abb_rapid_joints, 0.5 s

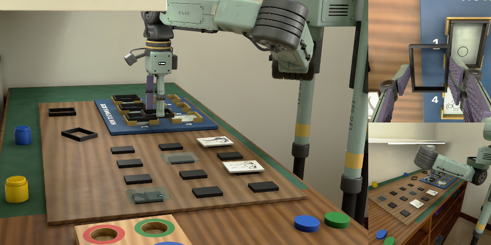R joints -62 108 78 127 69 89 -66, 589 -33 876, 1 1 -100, -1 -100 -1, 55. Torso joints 580. Base. Camera 899 1250 1209, -28 -92 -27, -96 28 2
MoveAbsJ [-62.0,108.1,77.5,127.3,68.7,88.7,-66.4], vmax, fine, tool0;
g_MoveTo 54.8;
Set_torso [580.2];
Set_base [0.0,0.0,0.0];

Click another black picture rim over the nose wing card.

MoveAbsJ [-57.0,107.2,73.0,139.9,66.1,87.4,-84.4], vmax, fine, tool0;
g_MoveTo 46.1;
Set_torso [581.0];
Set_base [-0.2,0.0,0.0];
